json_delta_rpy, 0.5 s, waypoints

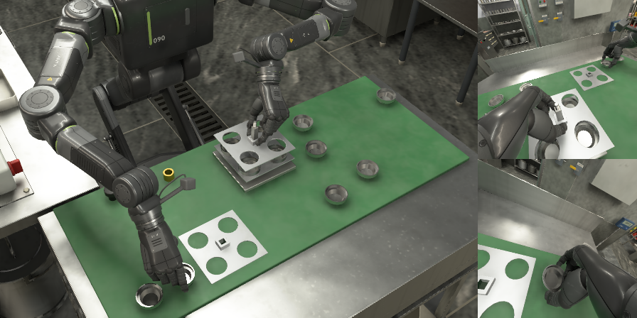R 702 -316 39, 6 20 -98, 96 -26 0, 36, tips 15 12 124, 15 82 126, 6 43 74, -10 40 66, -22 39 59. L 487 17 105, 0 -47 -88, -100 0 0, 11, tips 16 -29 125, 15 -65 126, 7 -45 63, -10 -43 56, -22 -42 51. Base. Camera 1326 -574 1079, -58 38 -72, 54 84 1

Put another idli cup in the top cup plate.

{"right": {"position": {"x": 0.1, "y": 0.0, "z": 0.0}, "rotation": {"roll": 0.6, "pitch": 0.2, "yaw": 0.2}, "grip": 0.18, "thumb": {"thumb_x": 0.8, "thumb_y": 8.4, "thumb_z": -0.9}, "index": {"index_x": 0.9, "index_y": -9.8, "index_z": -0.9}, "middle": {"middle_x": 0.0, "middle_y": 0.0, "middle_z": -3.0}, "ring": {"ring_x": 0.0, "ring_y": 0.0, "ring_z": -3.0}, "little": {"little_x": 1.0, "little_y": 0.0, "little_z": -3.0}}, "left": {"position": {"x": 0.2, "y": 4.4, "z": 7.6}, "rotation": {"roll": 0.0, "pitch": 0.0, "yaw": -0.5}, "grip": 0.24, "thumb": {"thumb_x": 0.0, "thumb_y": 7.9, "thumb_z": 0.0}, "index": {"index_x": 0.2, "index_y": -8.8, "index_z": -0.7}, "middle": {"middle_x": 0.0, "middle_y": 1.0, "middle_z": 6.0}, "ring": {"ring_x": 0.0, "ring_y": 2.6, "ring_z": 4.6}, "little": {"little_x": 1.0, "little_y": 3.1, "little_z": 4.6}}, "base": {"forward": 0.5, "left": -0.3, "turn_left": 0.1}}
